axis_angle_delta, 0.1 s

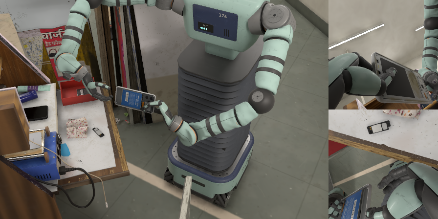R 501 -264 138, -15 99 0, -3 0 -100, 36, tips 12 15 105, 18 64 106, 4 64 105. L 493 -104 130, 27 -96 -6, 6 8 -99, 0, tips 37 -50 93, 17 -32 101, 4 -25 95. Camera 1336 476 1034, -64 -38 -67, -50 87 -1

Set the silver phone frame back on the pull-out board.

right position: 0.0 0.0 0.0; rotation: -0.67 -0.73 -0.13 0.2; gripper: 3.6; thumb: 0.0 0.1 0.0; index: 0.0 0.0 0.0; middle: 0.0 0.0 0.0
left position: -0.2 0.0 -0.3; rotation: -0.15 0.99 0.00 12.4; thumb: -1.4 -2.5 -2.1; index: -0.3 2.4 -2.0; middle: 0.0 0.0 0.0
